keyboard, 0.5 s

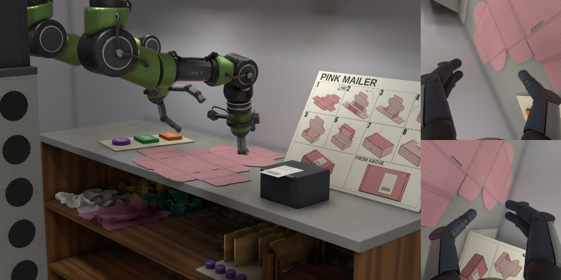R 93 379 1747, 17 62 77, 13 -79 60, 50, tips 0 -34 145, 12 33 146, -12 33 146. L -68 360 2019, 77 62 -16, -60 79 13, 100, tips 0 59 146, 12 -58 147, -12 -58 147. Base. Camera 476, 0 21 98, 100 0 0

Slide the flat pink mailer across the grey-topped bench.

R> a1 f48 w2 e1 L> d3 f48 w3 e1
